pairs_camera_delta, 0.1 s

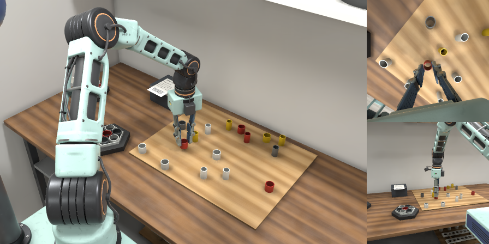R 2 53 1337, -1 80 60, 93 -21 30, 26. Base. Camera 907, 1 -80 -60

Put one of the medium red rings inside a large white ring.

position x=-20 y=-28 z=-14 rotation rx=-0.2 ry=-4.4 rz=-3.5 grip=-5 | base forward=+0 left=+0 turn_left=+0.0
